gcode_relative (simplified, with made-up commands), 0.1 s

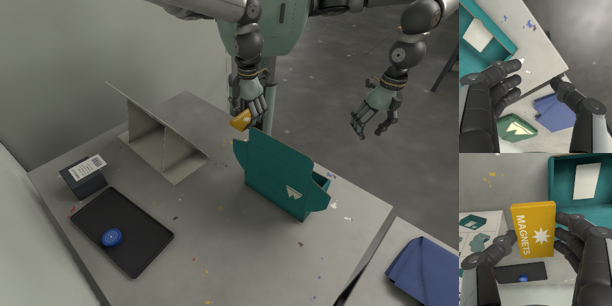R 356 -62 1064, 0 -2 -100, 69 72 -1, 50, tips 0 -34 145, 23 33 146, 0 33 146, -23 33 147. L 433 309 1056, 9 -8 -99, -3 100 -8, 40, tips 0 30 145, 23 -28 146, 0 -28 146, -23 -28 146. Base. Camera 1036 -111 1583, -71 -1 -71, 1 100 -3

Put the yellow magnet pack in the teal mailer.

T1 G91 G1 X3.5 Y18.0 Z-11.6 A0.0 B0.0 C0.0 S35.4
T2 G91 G1 X0.0 Y0.0 Z0.0 A0.0 B0.0 C0.0 S40.5
